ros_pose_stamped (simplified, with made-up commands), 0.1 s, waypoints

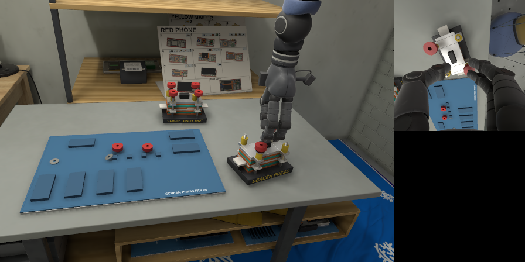R 557 -262 149, 0 0 -100, -82 57 0, 37, tips 0 -31 176, 15 29 178, -15 29 178. Base. Camera 170 296 522, 66 -54 -52, -60 -80 7
pose: {position: {x: 0.5566, y: -0.2621, z: 0.1495}, orientation: {x: -0.466, y: 0.885, z: 0.000, w: 0.000}}
gripper: {position: 0.0374}
thumb: {thumb_x: 0.0000, thumb_y: -0.0307, thumb_z: 0.1764}
index: {index_x: 0.0152, index_y: 0.0292, index_z: 0.1776}
middle: {middle_x: -0.0152, middle_y: 0.0293, middle_z: 0.1784}
base: {forward: 0.0000, left: 0.0000, turn_left: 0.000}

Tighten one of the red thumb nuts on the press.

pose: {position: {x: 0.5608, y: -0.2695, z: 0.1498}, orientation: {x: -0.626, y: 0.780, z: -0.002, w: 0.004}}
gripper: {position: 0.0384}
thumb: {thumb_x: 0.0000, thumb_y: -0.0305, thumb_z: 0.1765}
index: {index_x: 0.0152, index_y: 0.0290, index_z: 0.1777}
middle: {middle_x: -0.0152, middle_y: 0.0300, middle_z: 0.1786}
base: {forward: 0.0004, left: 0.0002, turn_left: 0.000}
